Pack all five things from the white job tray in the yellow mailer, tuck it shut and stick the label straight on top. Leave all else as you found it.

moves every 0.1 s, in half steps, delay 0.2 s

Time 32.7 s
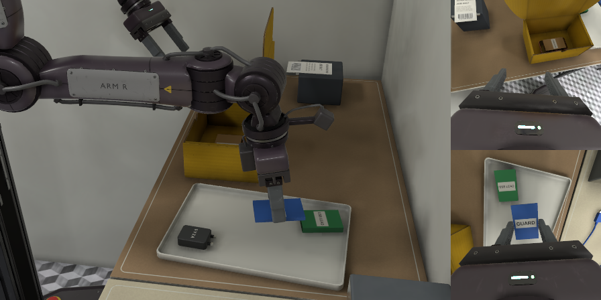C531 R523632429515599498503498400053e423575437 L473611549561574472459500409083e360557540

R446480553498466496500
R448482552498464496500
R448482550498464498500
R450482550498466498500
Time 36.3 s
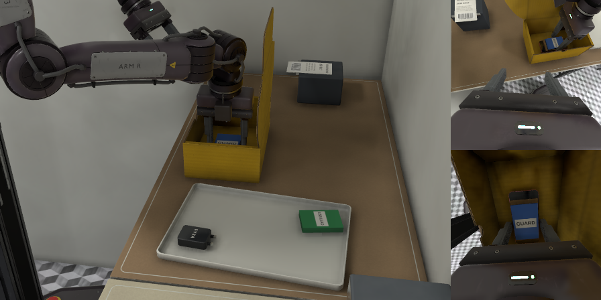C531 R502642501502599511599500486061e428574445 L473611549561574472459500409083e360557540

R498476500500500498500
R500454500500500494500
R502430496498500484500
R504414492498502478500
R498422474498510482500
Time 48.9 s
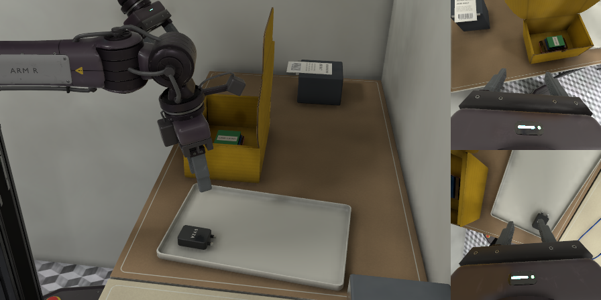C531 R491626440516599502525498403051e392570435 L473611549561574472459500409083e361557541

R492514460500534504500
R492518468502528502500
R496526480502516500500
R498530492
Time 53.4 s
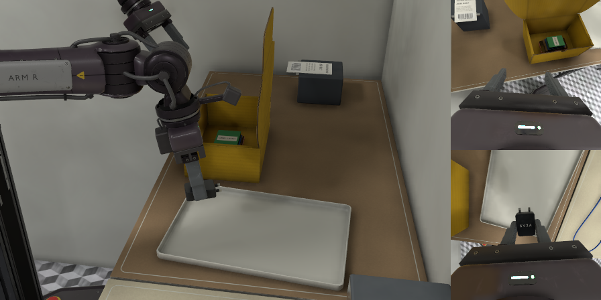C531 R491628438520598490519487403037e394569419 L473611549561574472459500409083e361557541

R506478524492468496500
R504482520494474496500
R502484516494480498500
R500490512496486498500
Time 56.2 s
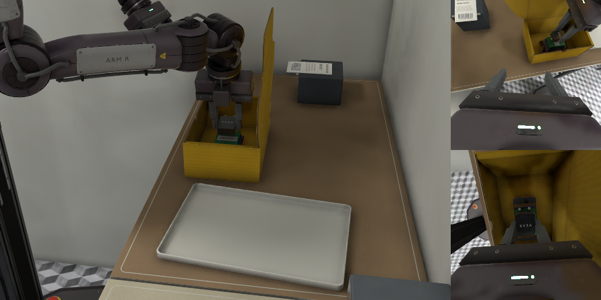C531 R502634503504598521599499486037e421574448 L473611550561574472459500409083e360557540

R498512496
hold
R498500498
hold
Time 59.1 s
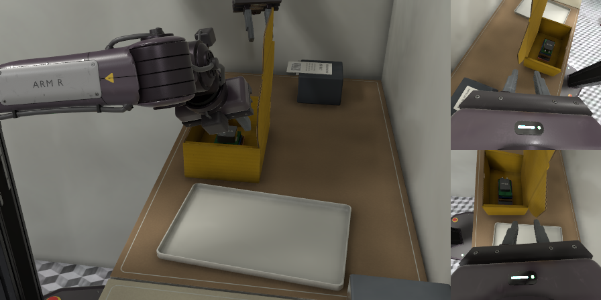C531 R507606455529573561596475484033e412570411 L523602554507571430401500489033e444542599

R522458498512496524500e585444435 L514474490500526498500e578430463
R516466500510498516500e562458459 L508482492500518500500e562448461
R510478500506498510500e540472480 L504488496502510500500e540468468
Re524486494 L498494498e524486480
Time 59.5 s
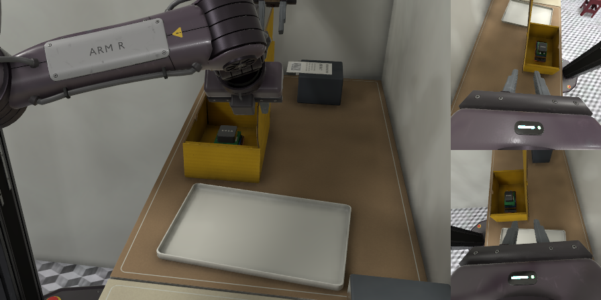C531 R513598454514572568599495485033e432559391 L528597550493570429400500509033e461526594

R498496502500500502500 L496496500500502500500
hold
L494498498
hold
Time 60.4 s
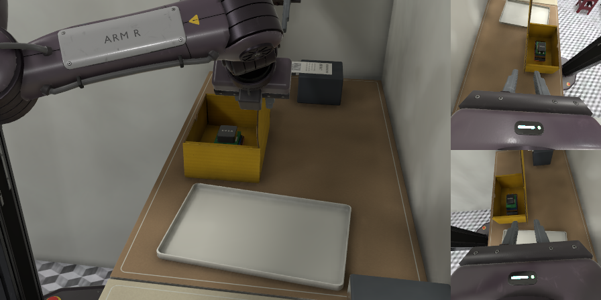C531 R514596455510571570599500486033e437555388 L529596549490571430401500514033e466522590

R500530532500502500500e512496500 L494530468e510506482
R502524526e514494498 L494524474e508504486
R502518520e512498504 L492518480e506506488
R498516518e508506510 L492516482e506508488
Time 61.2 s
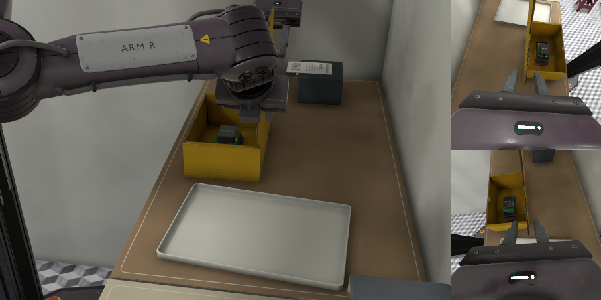C531 R516607466511571570599501483033e440554388 L528607539488571430401499516033e467524588

hold
R498498500500500500500
hold
R498498500500500500496 L494498500500498498496
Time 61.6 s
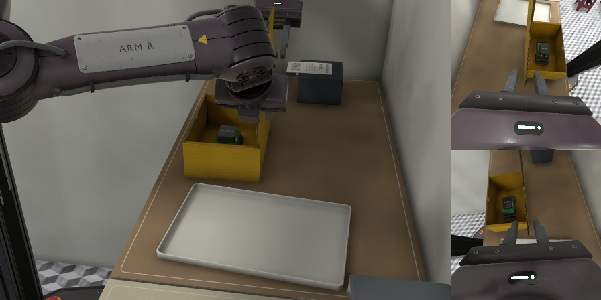C531 R516607466512571569598500483033e439554388 L528607539488571430401499517033e468524587

R498498500500500500496
R496498500500500500496 L494498500500500500496
R496498500500500500496
R498500500500500500496 L498498498500500500496
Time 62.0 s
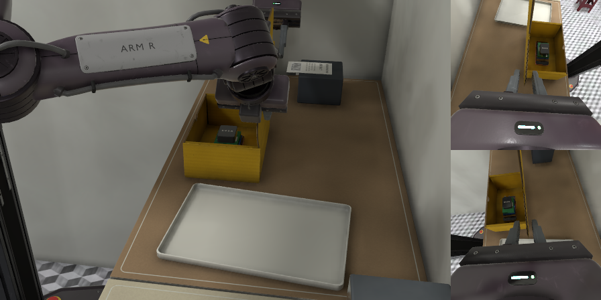C531 R516607466512571570599500483025e440554388 L528607539489571430401500516025e466525589

R498500500500500500496
R498498500500500500496 L496498500500500500496
R498498500500500500496
R498498500500500498496 L494496500500500500496
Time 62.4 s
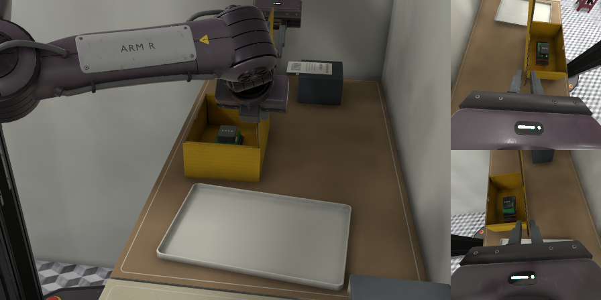C531 R516607466512571570599500483017e440554388 L528607539489571430401500516017e467524588

R496498500500500498496
R496498500500500500497 L496498500500500500497
R498498500500500500497
L496498498500500500497
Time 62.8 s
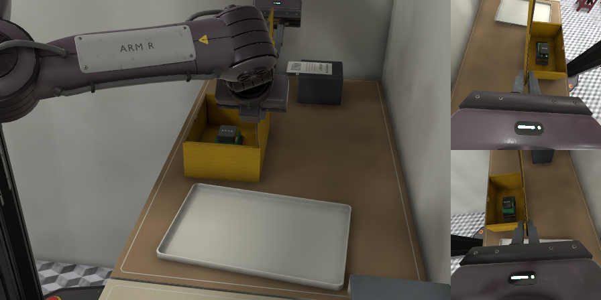C531 R516607466512571570599500483008e439554388 L528607539488571430401500516009e467524588

R498500500500500500497
hold
L494498498500500500505
R496500500500500500505
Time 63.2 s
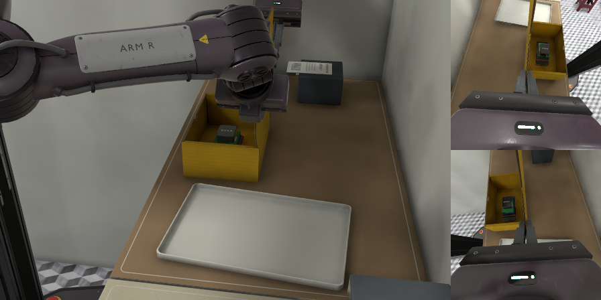C531 R516607466512571570599500483002e439554388 L528607539489571430401500516002e467524588

R494500500500506500500 L492500498500496500500
R492500502500512500500 L490500498500490500500
R490500502500520500500 L486500498500480500500
R486500504500526500500 L484500500498472500500
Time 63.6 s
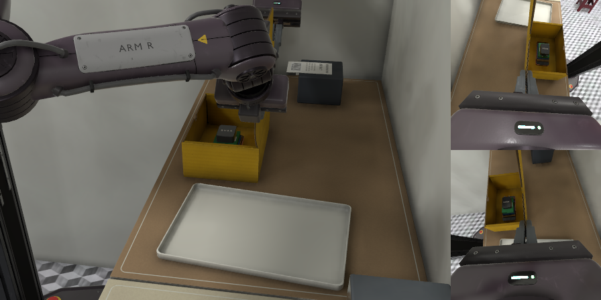C531 R516607466512571570598500482002e438554388 L528607539489571430401500516002e466525589

R484500506500532500500 L482500498498468500500
R484500506500536500500 L482500498498466500500
R486500508500536500500 L482500496498464500500
R488500510500536500500 L484500496498464500500
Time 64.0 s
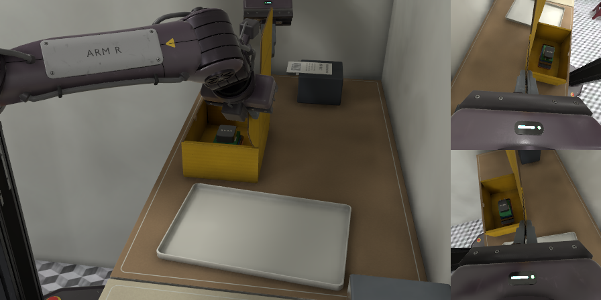C531 R513607466526571566593499463002e429555386 L526607539504571430400501496002e453529600

R488500510500536500500 L484500496498464500500
R488500510500536500500 L486500494498464500500
R488500512500536500500 L486500492498464500500
R488500512502534500500 L486500492498464500500
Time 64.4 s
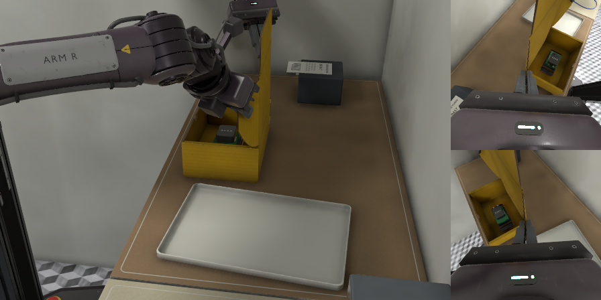C531 R511607468542571557581499442002e416557387 L523607539521571432404501472002e439533608

R488500514502534500500 L486500492498464500500
R490500514502536500500 L486500492498466500500
R490500514502534498500 L486500490498466498500
R490500514502534496500 L486502488498466496500
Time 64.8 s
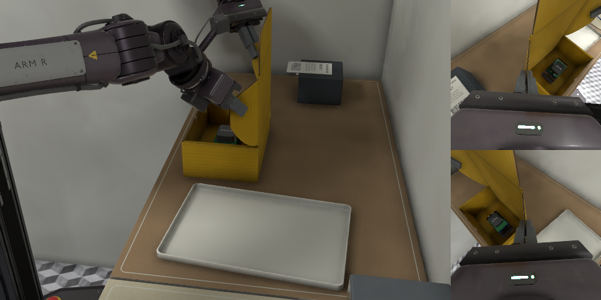C531 R509607470558570542560498420002e406560393 L520607537541570442418501443002e428534612

R490500516502534494500 L486502488498466496500
R490500516502534494500 L486502488498466496500
R490502516502534494500 L488502488496466494500
R492502514502534494500 L488502488496466494500
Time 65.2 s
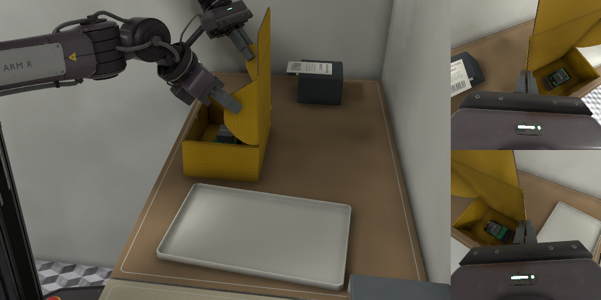C531 R507607473569568525536497407002e400564401 L517607535557568454436502423002e422535613

R490502514504534494500 L488502486496468494500
R490504514504532492500 L488502486496468492500e492528484
R490506514502532488500 L488504486494468488500
R488508514502530484500 L486506486492470486500
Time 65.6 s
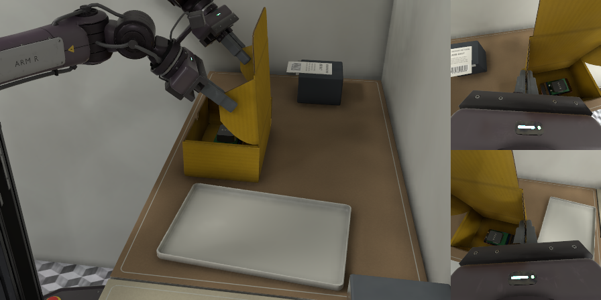C531 R505608476576565506510497401002e400570415 L514608533570565470459502409002e417540611

R484510512502526480500 L482508490492476482500
R482514510502520474500 L480512492492480476500
R480518506500512470500 L480516494492486470500
R480520502498504466500 L480518498492494468500
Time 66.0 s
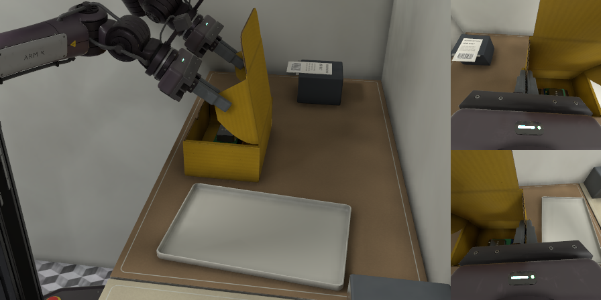C531 R503609479583555488487499401002e398572430 L511610531582555484481501402002e414549605

R480522502496502466500 L480520500494498466500
R480524500496502466500 L482520500494498466500
R484524500496500466500e494500530 L484520500496498466500
R486524500496500468500e496498540 L486520502496500468500
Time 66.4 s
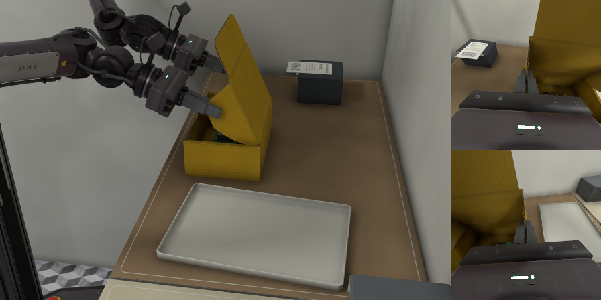C531 R499613480593533482481501402002e397572432 L507614531593533487487498401002e409556597

R488520500496500474500e502500540 L488518500496500474500
R492514500498500482500e504498534 L492512500498498482500
R494508498500500492500e500498520 L496504498498498490500
R496502498500500498500e500500508 L498500498
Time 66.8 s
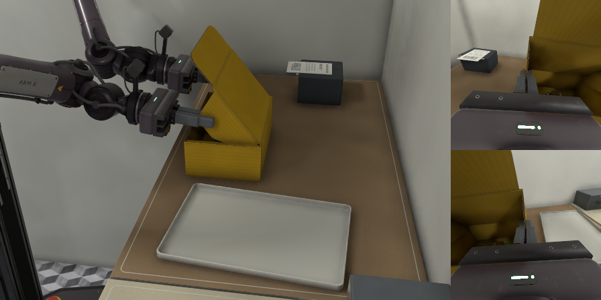C531 R496618481598509482482502402002e397572439 L504619532599509486487498401002e407563588

hold
L498498498500500500500
R496500498500500500520
hold
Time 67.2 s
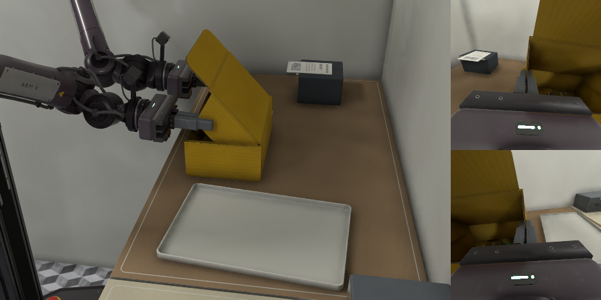C531 R496619481598505482482502402002e397571442 L504620532599505487487497401002e407565586

hold
hold
hold
hold
R498498498
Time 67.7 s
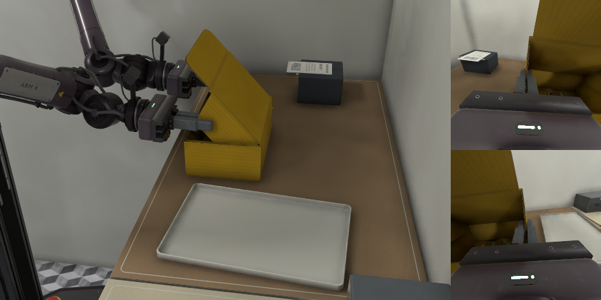C531 R496619481598505482482502402014e397571442 L504620532599506487487497401002e407565586

R484498500
R462496504500500500532e466488510
R446488503498498500500
R438478497496494502500
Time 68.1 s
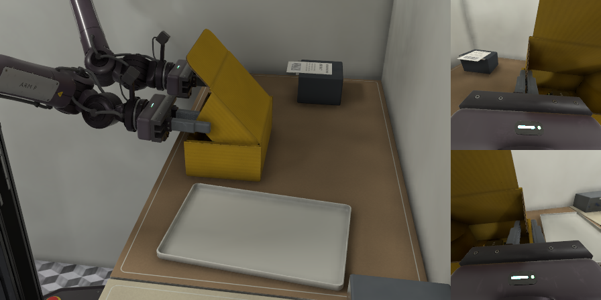C531 R495619481598505482482502402022e396571442 L504620532599506487487497401002e407564586

R452462480488486504500
R474446462480478506500
R488438456476474508500
R490436456476474508500
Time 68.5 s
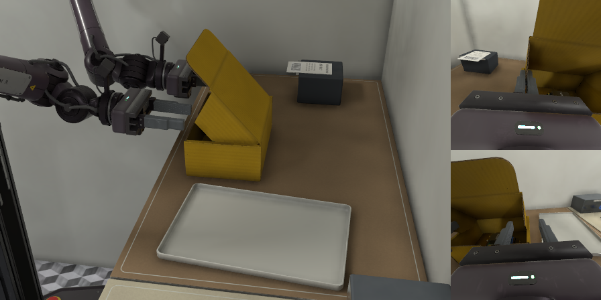C531 R483614480599507487487497401054e386567434 L504620532599506487487497401002e407565586

R496438464478474508500
R504438472478474508500
R514440484476474506500
R526444494476476506500
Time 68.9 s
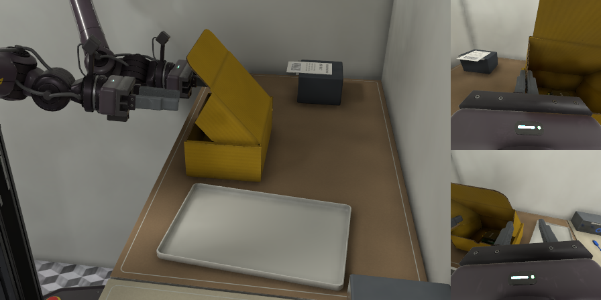C531 R481601471599513505508479403054e386560406 L504620531599506487487497401002e407565586

R542446506478476508500
R550448518478474508500
R552454530476474508500
R548462538476474508500
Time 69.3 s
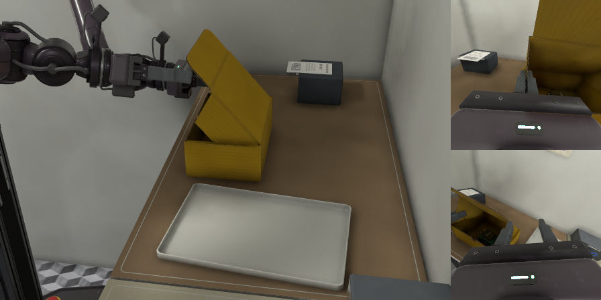C531 R487589470595522521528463411054e394553389 L504620531599506487487497401002e407565586

R536472542476474508500
R520484544476474508500
R510496548476474508500
R504502552478474508500e546516510
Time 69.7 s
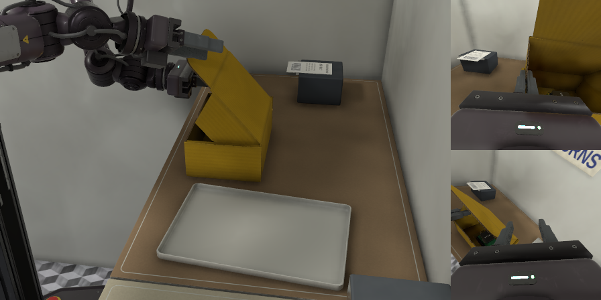C531 R498580477588533535547450427054e405554385 L504620531599506487487497401002e407564586

R501504556478474508500
R499506558476474508500
R497506556476474510500
R497506556476474510500
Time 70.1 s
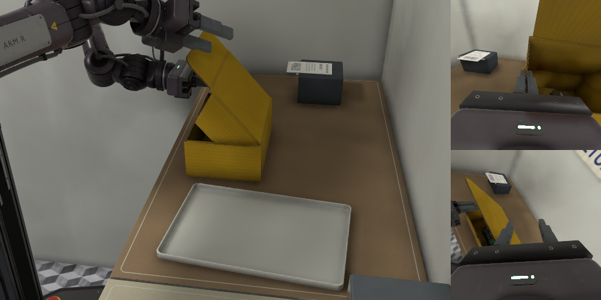C531 R500580489577545544563443448054e415558388 L504620531599506487487497401002e407565586

R499506554478474508500
R498506552478474508500
R492510542482480508500
R482514530488486504500
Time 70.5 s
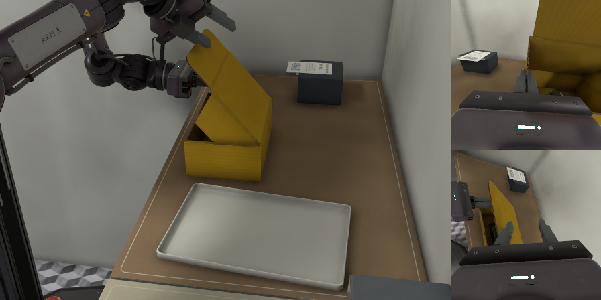C531 R500582500566558548574440470054e424563395 L504620531599506487487497401002e407564586

R472520518494492502500
R466526508
R466534504
R470542502
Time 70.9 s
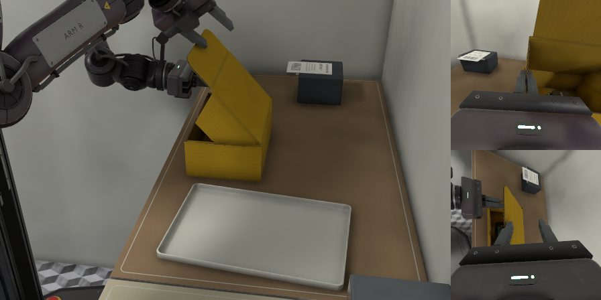C531 R498585508557566549580441487054e428566401 L504620532599506487487497401002e407564586

R478548500
R488550500
R496548498
R500540498
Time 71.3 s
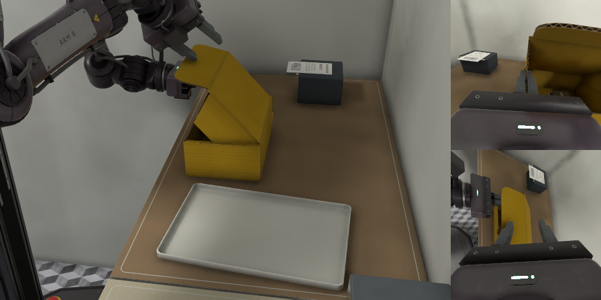C531 R493592509557566549580441487054e429564399 L504620531599504487487497401002e407565585

R498528498
hold
R496506498
hold
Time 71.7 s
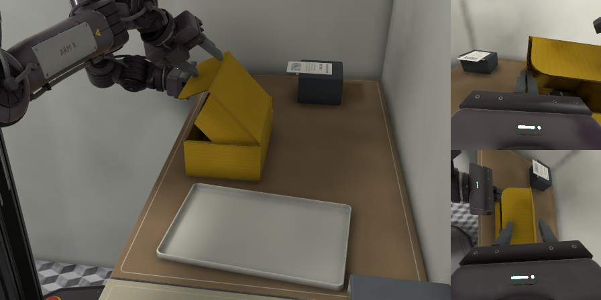C531 R493601509557566549580441487054e428565399 L504620531599505487487497401002e407565586

L500496498500500500520
hold
hold
L498498500
hold
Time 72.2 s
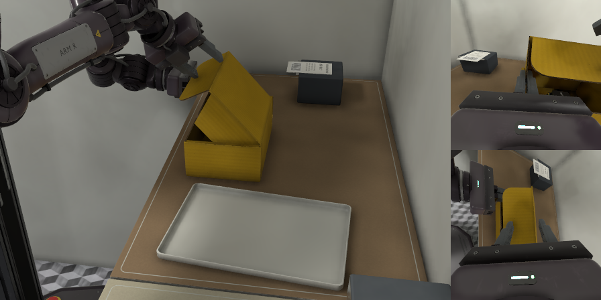C531 R493601509557566549580441488054e428565399 L504620531599506486487498401002e407565586

hold
L496500498
L482498500
L462498504500500500478
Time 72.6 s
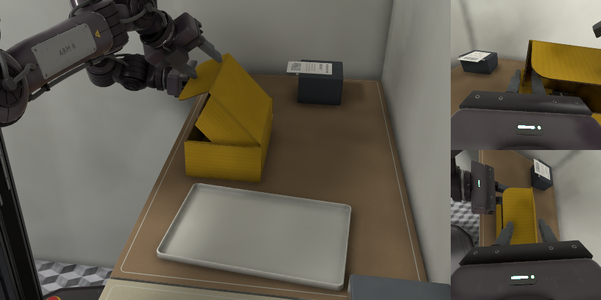C531 R492601509556567549580441488054e428565399 L504619532599505487487497401022e407565586

L450492518500496502500
L452484534502492506500
L485474556502486512500e490466546
L523464574502480518500e507460554
